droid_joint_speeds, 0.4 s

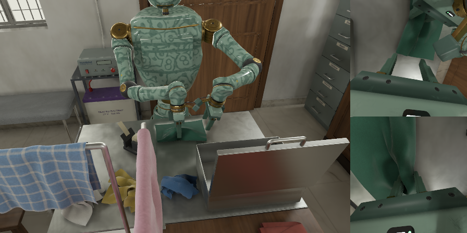R joints 55 -3 -58 81 71 -125 9, 506 42 26, 22 1 -98, 97 6 22, 27. L joints 73 36 -65 87 123 -115 -1, 514 170 94, -15 -24 -96, -98 -6 17, 59. Torso joints 292. Base. Camera 1381 25 769, -81 0 -59, 3 100 -3

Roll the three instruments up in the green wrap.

[-0.13, 0.18, -0.25, 0.46, -0.60, 0.26, 0.11, 0.85, 0.00, 0.00, 0.00, 0.00, 0.00, 0.00, 0.00, 0.46, 0.000, 0.000, 0.000, 0.000]
